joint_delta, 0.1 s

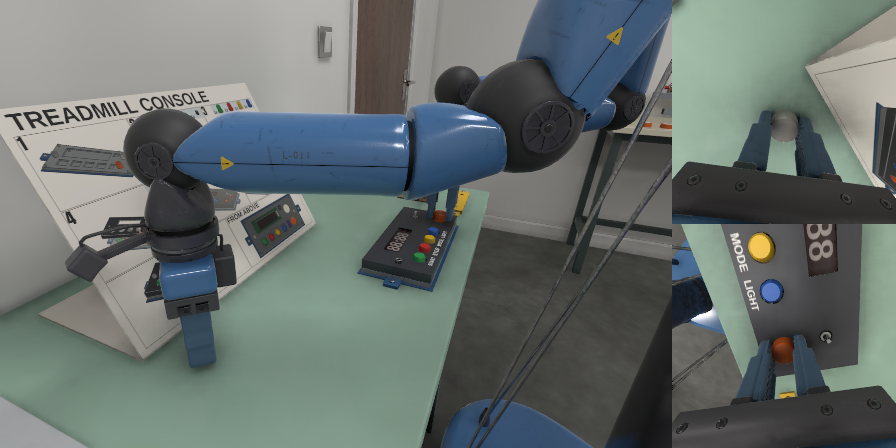R joints -36 -9 111 0 -101 126, 321 -42 44, 0 0 -100, 100 -1 0, 24. L joints 25 19 72 0 -90 -160, 506 415 16, 0 0 -100, 71 -71 0, 29. Torso joints 791. Base. Camera 223 675 328, 37 -83 -41, -91 -41 2

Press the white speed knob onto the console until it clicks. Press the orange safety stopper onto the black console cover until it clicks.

R500500499500501500490 L500500500500500500492 B500500500
